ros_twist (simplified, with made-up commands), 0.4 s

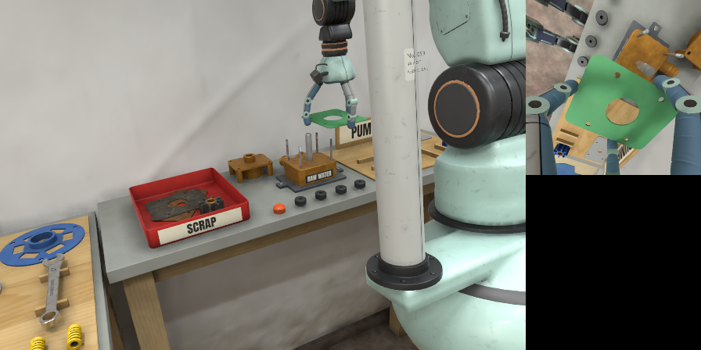R 392 -22 151, -1 0 -100, 100 -1 -1, 117, tips 0 -61 148, 61 33 148, -61 33 148. Base. Camera -411 515 408, 86 -35 -38, -41 -91 -9

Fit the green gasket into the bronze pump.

twist: {linear: {x: 0.023, y: 0.141, z: -0.050}, angular: {x: 0.00, y: 0.00, z: 0.00}}
gripper: {position: 0.102}
thumb: {thumb_x: 0.000, thumb_y: 0.000, thumb_z: 0.000}
index: {index_x: 0.000, index_y: 0.000, index_z: 0.000}
middle: {middle_x: 0.000, middle_y: 0.000, middle_z: 0.000}
cmd_vel: {linear: {x: 0.000, y: 0.000}, angular: {z: 0.000}}
